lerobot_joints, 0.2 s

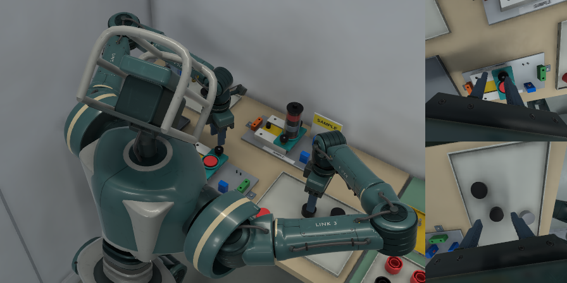R joints 107 48 -113 114 -83 77 -43, 414 -200 80, -1 0 -100, -96 -26 1, 63. L joints 106 41 -106 121 -83 79 -121, 372 133 102, 1 0 -100, -32 -95 0, 37. Torso joints 375. Base. Camera -390 -606 1192, 49 49 -72, 71 -70 1
{"right_j1.pos": 106.7, "right_j2.pos": 48.4, "right_j3.pos": -112.6, "right_j4.pos": 113.6, "right_j5.pos": -83.2, "right_j6.pos": 77.1, "right_j7.pos": -43.1, "right_grip.pos": 57, "left_j1.pos": 106.2, "left_j2.pos": 40.9, "left_j3.pos": -106.1, "left_j4.pos": 121.2, "left_j5.pos": -82.7, "left_j6.pos": 79.1, "left_j7.pos": -121.0, "left_grip.pos": 33, "t1.pos": 375.0, "forward.pos": 0.0, "left.pos": 0.0, "turn_left.pos": 0.0}

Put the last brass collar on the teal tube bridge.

{"right_j1.pos": 106.9, "right_j2.pos": 48.4, "right_j3.pos": -112.5, "right_j4.pos": 113.6, "right_j5.pos": -83.0, "right_j6.pos": 77.3, "right_j7.pos": -43.1, "right_grip.pos": 57, "left_j1.pos": 108.3, "left_j2.pos": 42.9, "left_j3.pos": -107.8, "left_j4.pos": 119.9, "left_j5.pos": -81.4, "left_j6.pos": 79.2, "left_j7.pos": -95.8, "left_grip.pos": 33, "t1.pos": 373.3, "forward.pos": 0.0, "left.pos": -0.1, "turn_left.pos": 0.0}
